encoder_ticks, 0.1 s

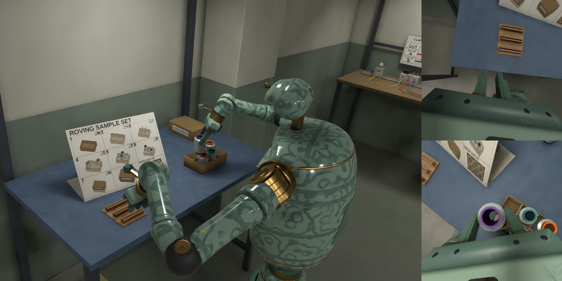R joints 68 60 -54 109 -132 90 -15, 535 -275 180, 41 26 -87, 53 -85 0, 55. L joints 52 66 -40 122 -142 93 -1, 490 298 167, 47 -17 -87, -34 -94 0, 18. Torso joints 337. Base. Camera -125 1135 937, 36 -83 -44, -90 -43 9
2821,2732,1435,3290,544,3074,1875,55,2637,2798,1590,3435,433,3110,2032,18,337,0,0,2048

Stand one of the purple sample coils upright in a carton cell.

2822,2730,1435,3279,547,3071,1865,46,2637,2798,1590,3435,433,3110,2033,18,337,0,0,2048
